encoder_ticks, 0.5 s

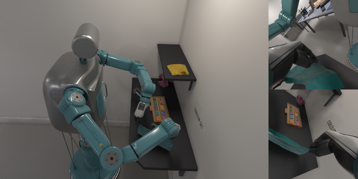R joints 60 43 -46 88 75 -70 -19, 563 -217 177, 0 0 -100, 64 77 0, 0, tips 13 44 124, 22 49 125, 4 49 126. L joints 80 8 -82 90 93 -64 -33, 377 -109 176, 0 0 -100, 34 94 0, 0, tips 9 -53 118, 20 -40 120, 11 -60 128. Torso joints 318. Base. Camera 345 -793 961, 0 79 -61, 100 2 3
2735,2535,1522,3054,2897,1256,1834,0,13,44,124,22,49,125,4,49,126,2956,2135,1118,3071,3103,1320,1668,0,9,-53,118,20,-40,120,11,-60,128,318,0,0,2048

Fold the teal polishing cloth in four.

2662,2582,1535,3065,2913,1308,1783,0,21,82,100,17,21,109,5,33,116,2911,2083,1082,3032,3049,1363,1677,0,20,-76,103,19,-28,112,5,-39,117,318,0,0,2048
